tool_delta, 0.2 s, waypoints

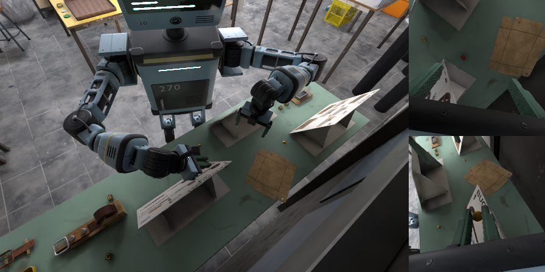R 26 652 318, 69 65 33, 44 -1 -90, 17. L 218 690 500, 0 100 1, 87 0 -50, 110. Base. Camera 1795, 3 83 55, 100 -3 0

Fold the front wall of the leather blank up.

R500500501500500500483 L502527547500500500500 B500500500
